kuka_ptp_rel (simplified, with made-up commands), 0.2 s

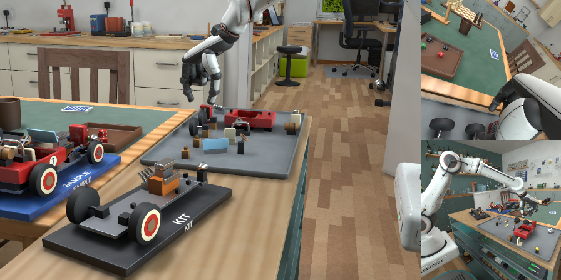R joints 25 29 86 0 34 -23, 730 -272 848, -1 0 -100, 95 -30 -1, 32, tips 21 30 176, 21 103 178, 9 62 105, -14 57 94, -31 56 84. Torso joints 363. Base. Camera 285 999 1137, 30 -91 -30, -95 -31 1

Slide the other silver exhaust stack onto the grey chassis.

PTP_REL {A1 -0.02, A2 0.00, A3 0.01, A4 -0.05, A5 -0.01, A6 0.06}
GRIP(31.5)
SET_base({forward -1.6, left -55.9, turn_left 0.00})
